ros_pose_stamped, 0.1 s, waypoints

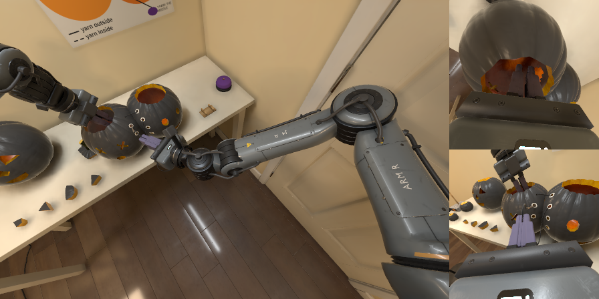R 539 154 173, 64 75 -17, 76 -65 0, 1. L 663 287 148, 14 -27 -95, 87 -42 25, 10. Base. Camera 222 -15 631, 45 -11 -89, -24 -97 0
right_pose: {position: {x: 0.5386, y: 0.1542, z: 0.1731}, orientation: {x: -0.695, y: -0.320, z: -0.586, w: 0.267}}
right_gripper: {position: 0.0010}
left_pose: {position: {x: 0.6628, y: 0.2871, z: 0.1476}, orientation: {x: 0.843, y: 0.514, z: -0.013, w: 0.154}}
left_gripper: {position: 0.0100}
base: {forward: 0.0000, left: 0.0000, turn_left: 0.000}

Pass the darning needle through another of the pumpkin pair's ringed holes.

right_pose: {position: {x: 0.5384, y: 0.1546, z: 0.1733}, orientation: {x: -0.696, y: -0.320, z: -0.585, w: 0.266}}
right_gripper: {position: 0.0000}
left_pose: {position: {x: 0.6629, y: 0.2871, z: 0.1477}, orientation: {x: 0.844, y: 0.514, z: -0.014, w: 0.152}}
base: {forward: 0.0000, left: 0.0001, turn_left: -0.001}
